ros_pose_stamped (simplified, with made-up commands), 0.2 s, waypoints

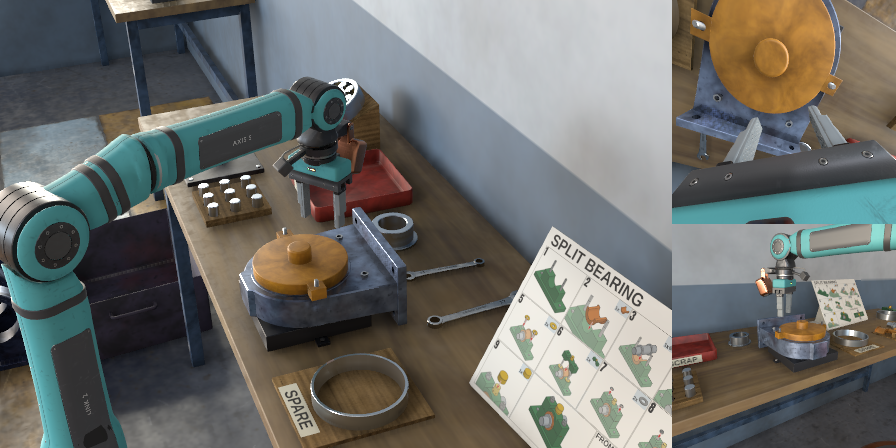R 589 103 171, 0 1 -100, -36 93 1, 66. Camera -221 -1222 1054, 46 73 -50, 83 -56 -5
pose: {position: {x: 0.5888, y: 0.1030, z: 0.1712}, orientation: {x: 0.185, y: -0.983, z: -0.003, w: 0.000}}
gripper: {position: 0.0663}

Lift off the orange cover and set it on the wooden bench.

pose: {position: {x: 0.5192, y: 0.0775, z: 0.1480}, orientation: {x: -0.126, y: -0.992, z: 0.001, w: -0.002}}
